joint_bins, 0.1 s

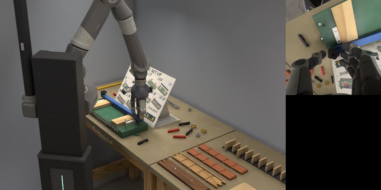R joints 54 25 -2 137 -3 21 -84, 265 -297 102, 0 0 -100, 93 36 0, 46, tips 0 -36 175, 30 33 178, 0 34 178, -30 33 178. Torso joints 881. Base. Camera -1614 -621 1053, 90 15 -40, 17 -99 0

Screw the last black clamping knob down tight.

137 129 137 128 115 128 101 78 128 128 128 128 128 128 128 128 128 128 128 128 128 128 128 128
